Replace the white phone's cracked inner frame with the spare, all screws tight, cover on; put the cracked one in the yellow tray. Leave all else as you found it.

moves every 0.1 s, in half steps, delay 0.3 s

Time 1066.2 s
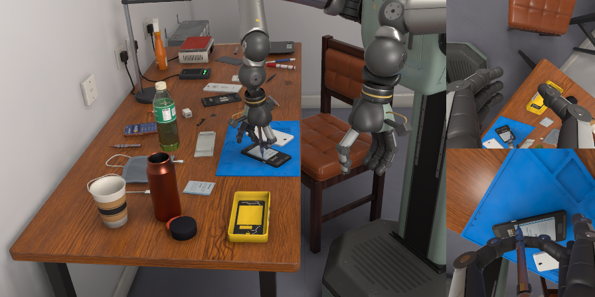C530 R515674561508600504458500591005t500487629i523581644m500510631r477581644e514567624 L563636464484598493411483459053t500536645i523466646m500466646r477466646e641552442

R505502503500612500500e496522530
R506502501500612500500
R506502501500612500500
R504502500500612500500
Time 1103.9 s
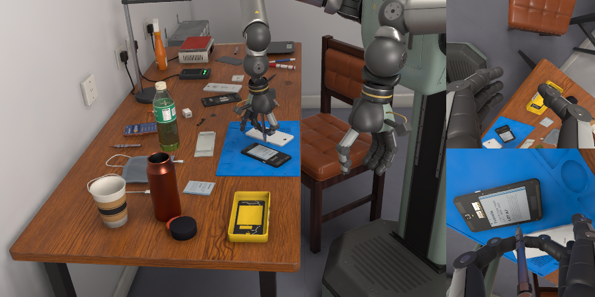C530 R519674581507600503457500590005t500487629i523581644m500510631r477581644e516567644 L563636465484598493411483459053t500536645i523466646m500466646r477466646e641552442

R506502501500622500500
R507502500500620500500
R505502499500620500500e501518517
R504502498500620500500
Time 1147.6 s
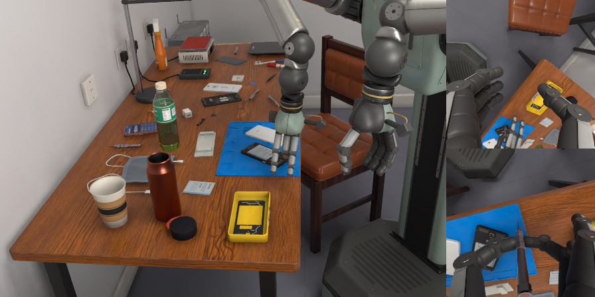C530 R532671540493600502470500404005t500487629i523581644m500510631r477581644e522557598 L563636465484598493411483459053t500536645i523466646m500466646r477466646e641552442

R462494505500494500500
R422490510500488500500
R411500512500484500500
R423512512500484500500
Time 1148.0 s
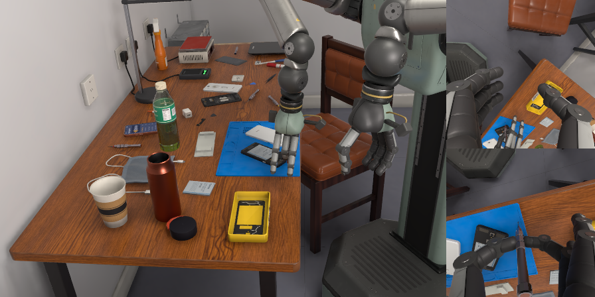C530 R532671540493600502471500404005t500487629i523581644m500510631r477581644e522557599 L563636464484598493411483459053t500536645i523466646m500466646r477466646e641552442

R442516507499484502500
R460512504499486502500e488526509
R479506504
hold
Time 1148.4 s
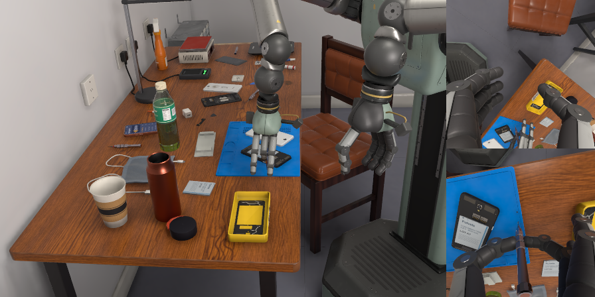C530 R513672542493600502482500402005t500487629i523581644m500510631r477581644e520559603 L563636465484598493411483459053t500536645i523466646m500466646r477466646e641552442

hold
R503498502500498500500
hold
hold
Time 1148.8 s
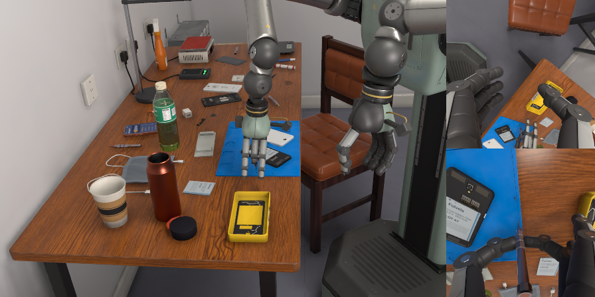C530 R509674542492600501487500401005t500487629i523581644m500510631r477581644e518562604 L563636464484598493411483458053t500536645i523466646m500466646r477466646e641552442

hold
hold
hold
R496502502
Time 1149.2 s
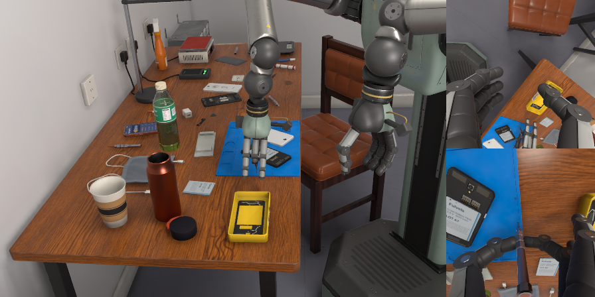C530 R510674542492600501488500401005t500487629i523581644m500510631r477581644e518562604 L563636464484598493411483459053t500536645i523466646m500466646r477466646e641552442

R493506503
R493506503
R495504501
R495502501
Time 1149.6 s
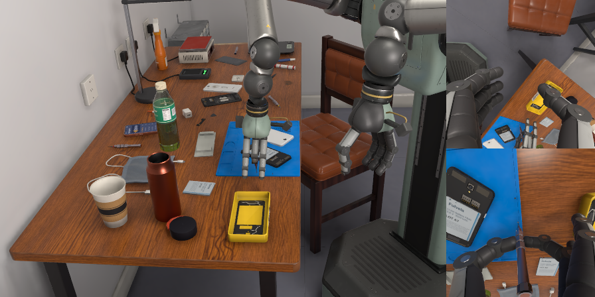C530 R509674542492600501488500401005t500487629i523581644m500510631r477581644e518562604 L563636464484598493411483459053t500536645i523466646m500466646r477466646e641552442

R496502502
R495500504
R493500503
R496500500
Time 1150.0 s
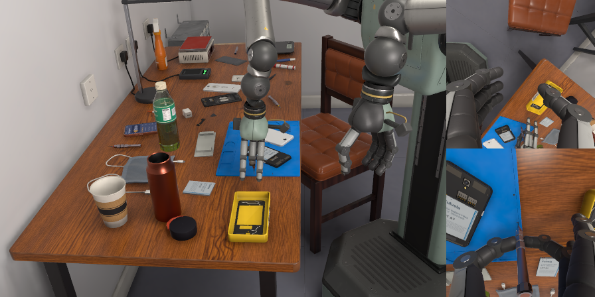C530 R508675542492600501488500401005t500487629i523581644m500510631r477581644e518563604 L563636464484598493411483459053t500536645i523466646m500466646r477466646e641552442

R499500497
R500498496
R499498497
R499498497
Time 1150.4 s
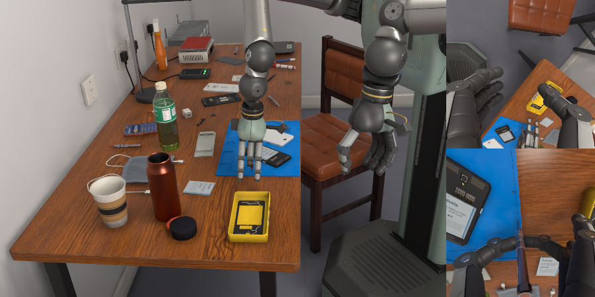C530 R506676542492600501488500401005t500487629i523581644m500510631r477581644e518563604 L563636464484598493411483459053t500536645i523466646m500466646r477466646e641552442

R499496497
R499490497
R499486502
R497486512
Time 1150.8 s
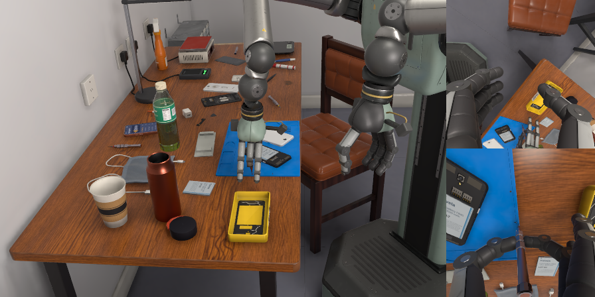C530 R506676541492600501488500401005t500487629i523581644m500510631r477581644e518564603 L563636464484598493411483458053t500536645i523466646m500466646r477466646e641552442

R497488521
R496492519
R499496509
hold
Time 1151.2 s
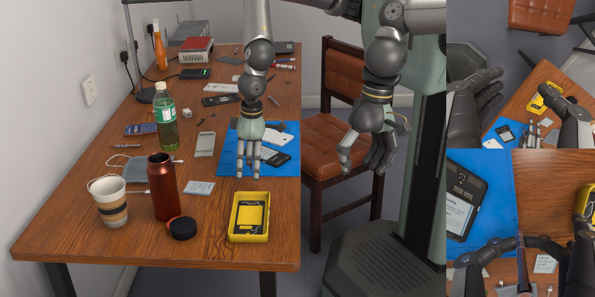C530 R506673542492600501488500401005t500487629i523581644m500510631r477581644e518562605 L563636464484598493411483458053t500536645i523466646m500466646r477466646e641552442

hold
R501504487523502497500
R503508472547502495500
R505512464550500495500
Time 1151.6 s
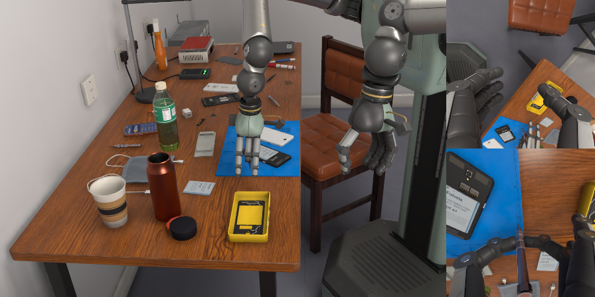C530 R505673543492600501488500401005t500487629i523581644m500510631r477581644e518562606 L563636464484598493411483459053t500536645i523466646m500466646r477466646e641552442

R506514471544500496500
R502514480541500497500e600576355
R504506486527500497500
R504498489
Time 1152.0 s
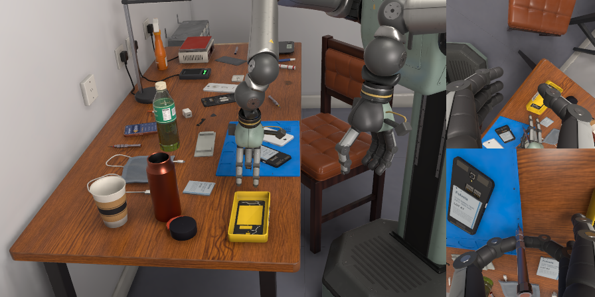C530 R505675538497595531488530405005t500487629i523581644m500510631r477581644e531570574 L563636464484598493411483458053t500536645i523466646m500466646r477466646e641552442

hold
R501504505502498501500
hold
R501502505502500501500
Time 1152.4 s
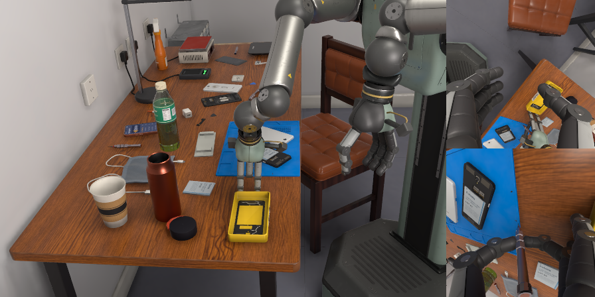C530 R506676535499589545488544411005t500487629i523579645m500510631r477581644e541577561 L563635465484598493411483459053t500536645i523466646m500466646r477466646e641552442

R502502513495500501500
R504500521486500503500
R504496521481500505500
R503492514479500504500
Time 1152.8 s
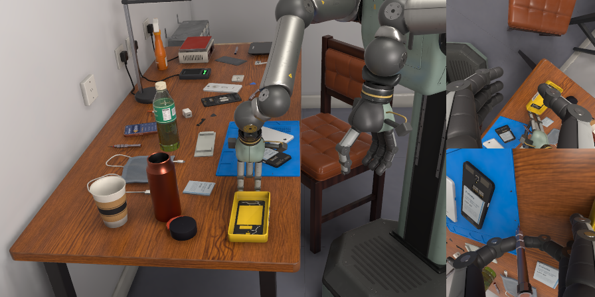C530 R506676535498590543489543410005t500487629i523580645m500510631r477581644e539576564 L563636464484598493411483458053t500536645i523466646m500466646r477466646e641552442

R505494508486500501500
R503496502493500500500
R502498501
hold
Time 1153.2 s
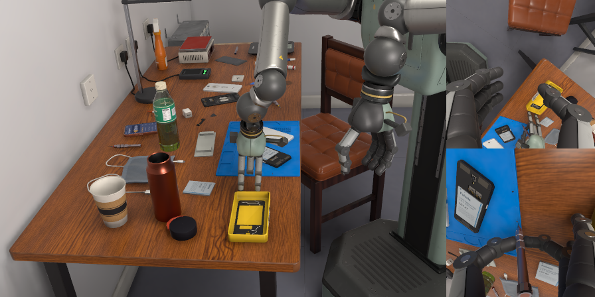C530 R506676538495595532488531406005t500487629i523581645m500510631r477581644e529569577 L563635465484598493411483459053t500536645i523466646m500466646r477466646e641552442

hold
hold
hold
R501498505
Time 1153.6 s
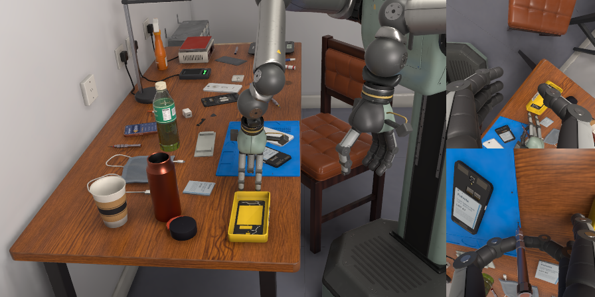C530 R507676538495595531488530405005t500487629i523581645m500510631r477581644e529568577 L563636464484598493411483458053t500536645i523466646m500466646r477466646e641552442

hold
hold
hold
R500494512484500500500
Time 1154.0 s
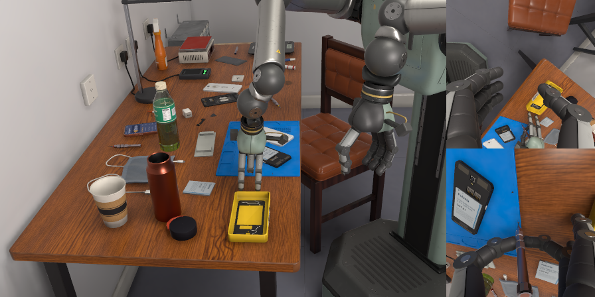C530 R507676538495595531488530405005t500487629i523581645m500510631r477581644e529568578 L563636464484598493411483459053t500536645i523466646m500466646r477466646e641552442

R500490519468500502500
R500488528460502504500
R503488527460500504500
R504490516474500501500
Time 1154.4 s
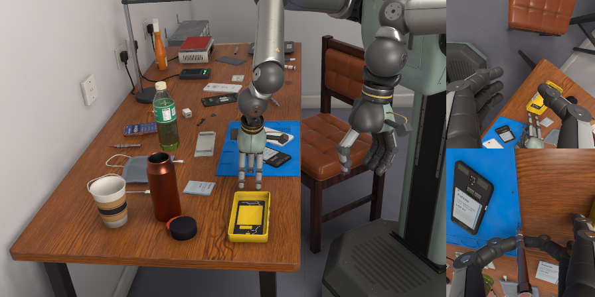C530 R506675539495597523488523403005t500487629i523581645m500510631r477581644e523565588 L563636464484598493411483458053t500536645i523466646m500466646r477466646e641552442

hold
hold
hold
hold
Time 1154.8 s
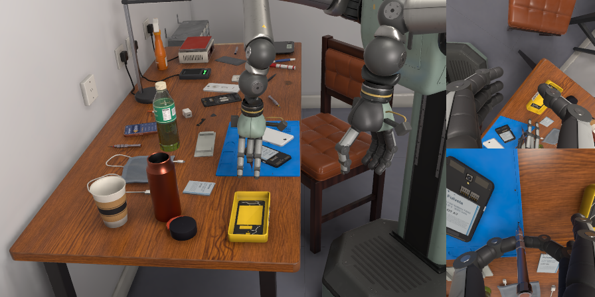C530 R507673543493600501487500401005t500487629i523581644m500510631r477581644e518563606 L563635465484598493411483459053t500536645i523466646m500466646r477466646e641552442

hold
hold
hold
hold
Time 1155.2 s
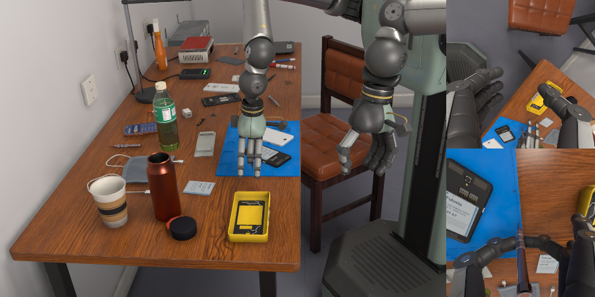C530 R507673542493600501487500401005t500487629i523581644m500510631r477581644e518563606 L563636464484598493411483458053t500536645i523466646m500466646r477466646e641552442

R501498503499500502500
R501498503
hold
hold
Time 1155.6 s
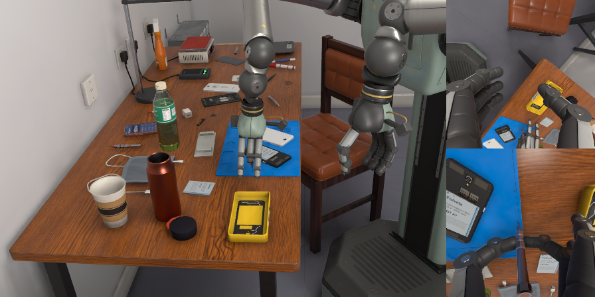C530 R507673542493600501487500401005t500487629i523581644m500510631r477581644e518563606 L563636464484598493411483459053t500536645i523466646m500466646r477466646e641552442

hold
hold
hold
hold
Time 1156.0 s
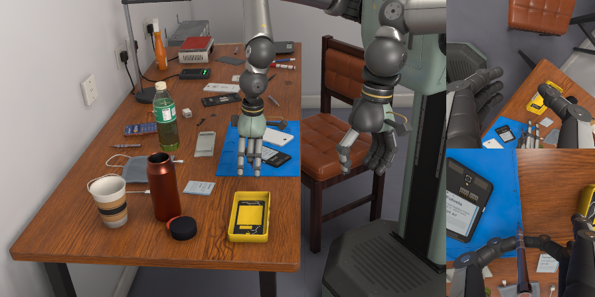C530 R507673542492600501487500401005t500487629i523581644m500510631r477581644e518563606 L563636464484598493411483459053t500536645i523466646m500466646r477466646e641552442

hold
hold
hold
hold
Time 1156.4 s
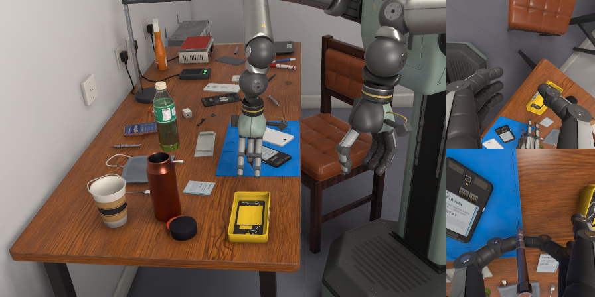C530 R507673542492600501487500401005t500487629i523581644m500510631r477581644e518563606 L563636464484598493411483459053t500536645i523466646m500466646r477466646e641552442

hold
hold
hold
hold
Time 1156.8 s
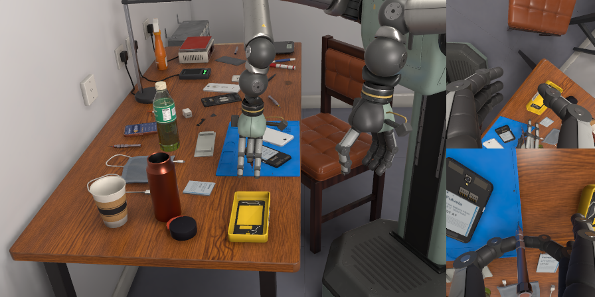C530 R507673542492600501487500401005t500487629i523581644m500510631r477581644e518563606 L563636464484598493411483459053t500536645i523466646m500466646r477466646e641552442

hold
hold
hold
hold
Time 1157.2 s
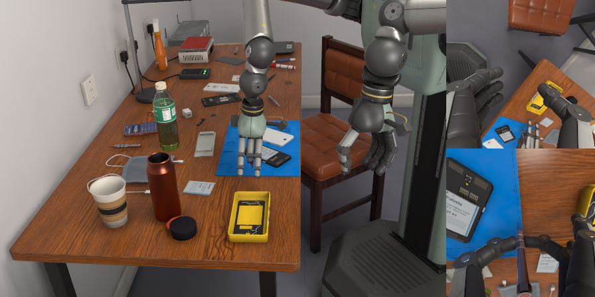C530 R507673542492600501487500401005t500487629i523581644m500510631r477581644e518563606 L563636464484598493411483458053t500536645i523466646m500466646r477466646e641552442

hold
hold
hold
hold
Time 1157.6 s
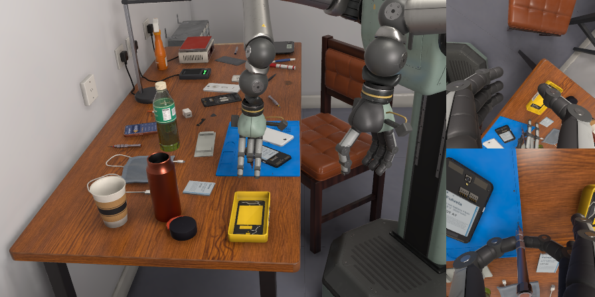C530 R507673542492600501487500401005t500487629i523581644m500510631r477581644e518563606 L563636464484598493411483459053t500536645i523466646m500466646r477466646e641552442

hold
R501504503
R499508502
R496508502
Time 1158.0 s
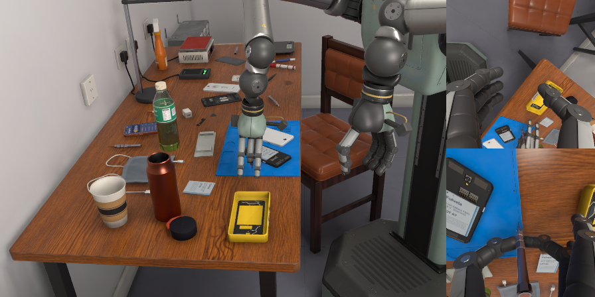C530 R507673542492600501487500401005t500487629i523581644m500510631r477581644e518563606 L563636464484598493411483458053t500536645i523466646m500466646r477466646e641552442

R496504502
R496502502
R495502504
R493500503
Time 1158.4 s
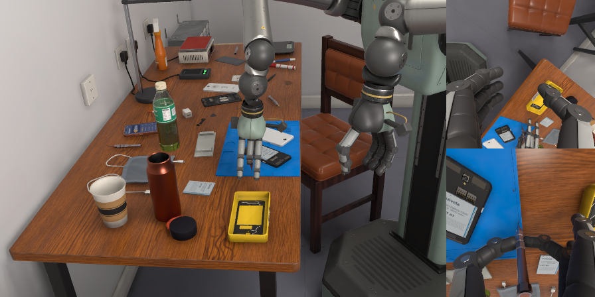C530 R506675542492600501487500401005t500487629i523581644m500510631r477581644e517564606 L563636464484598493411483458053t500536645i523466646m500466646r477466646e641552442

R495500501
R496500500
R497498501e504494493
R497498501e504494493
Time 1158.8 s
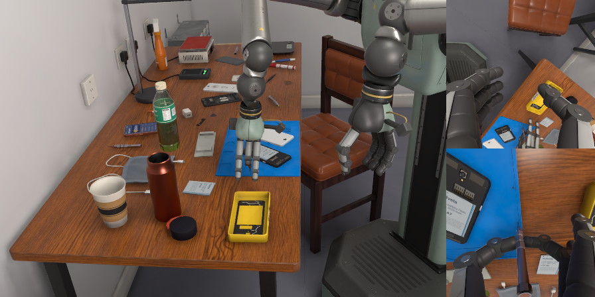C530 R504676543492600501487500401005t500487629i523581644m500510631r477581644e517565605 L563636464484598493411483459053t500536645i523466646m500466646r477466646e641552442

R496498500e501502494
R496500500
R496498500
R496498500
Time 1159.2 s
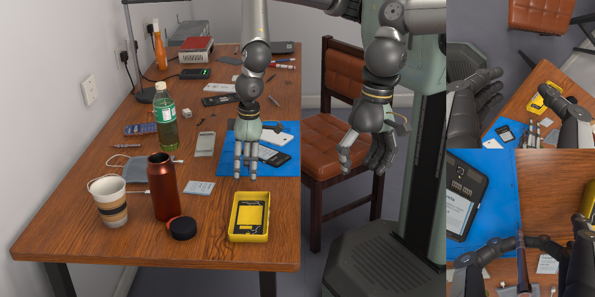C530 R504676542492600501487500401005t500487629i523581644m500510631r477581644e518564605 L563636464484598493411483458053t500536645i523466646m500466646r477466646e641552442

R496498500
R498498499
R500496500
R500492500
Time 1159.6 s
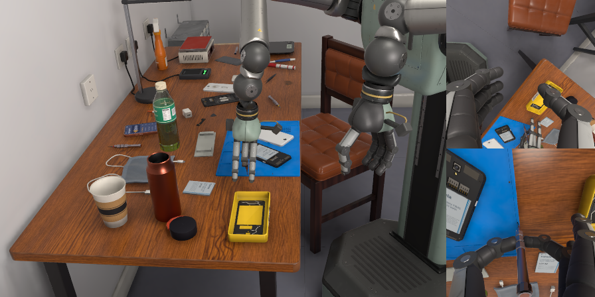C530 R503676542492600501487500401005t500487629i523581644m500510631r477581644e518564604 L563636464484598493411483459053t500536645i523466646m500466646r477466646e641552442

R499486502
R498486511
R499488521
R500492519
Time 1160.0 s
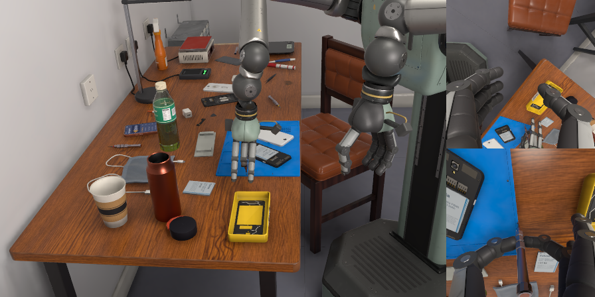C530 R502675541492600501487500401005t500487629i523581644m500510631r477581644e518564604 L563636464484598493411483459053t500536645i523466646m500466646r477466646e641552442

hold
hold
hold
hold
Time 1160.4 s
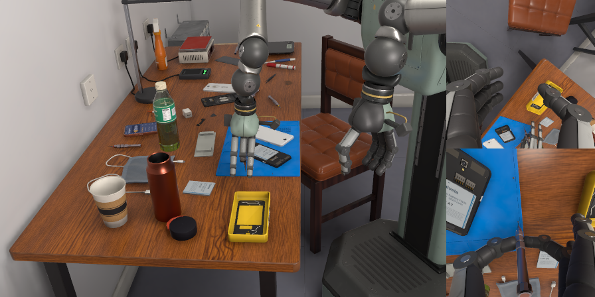C530 R502673544492600501487500401005t500487629i523581644m500510631r477581644e518563607 L563636465484598493411483459053t500536645i523466646m500466646r477466646e641552442

hold
hold
hold
hold
